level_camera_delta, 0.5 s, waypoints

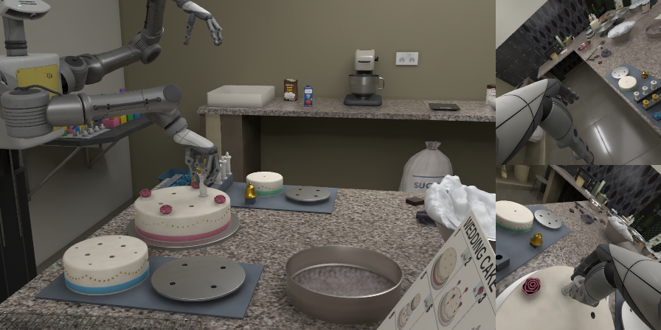R -128 418 1394, 0 100 0, 99 0 -10, 11, tips 16 35 134, 26 63 135, 6 61 135, -11 47 60. L -173 71 2004, 0 100 0, -97 0 23, 104, tips 9 10 133, 25 -112 135, 6 -113 135, -11 -113 131. Base. Camera 547, 0 26 96, 100 1 0

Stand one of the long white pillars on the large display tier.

R500500500500500500503t500499500i500501500m500502500r500500500 B500500500
